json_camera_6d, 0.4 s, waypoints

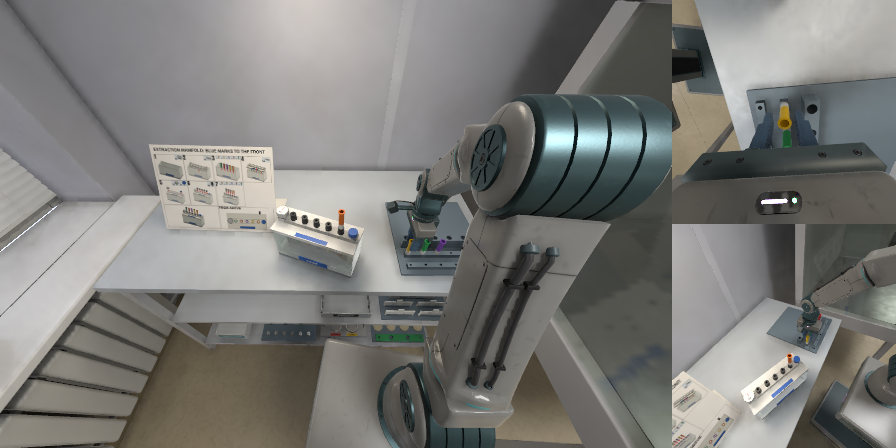R 237 58 698, 0 68 74, 0 -74 68, 30. Base. Camera 641, 0 -68 -74
{"arm": {"position": [0.237, 0.058, 0.698], "rotation": [-1.000, 0.002, -0.001, -0.002, -0.736, 0.677], "gripper": 0.030}, "base": [0.000, 0.000, 0.000]}

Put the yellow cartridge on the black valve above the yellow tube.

{"arm": {"position": [0.236, 0.048, 0.689], "rotation": [-1.000, 0.000, 0.001, 0.000, -0.736, 0.677], "gripper": 0.000}, "base": [0.000, 0.000, 0.000]}
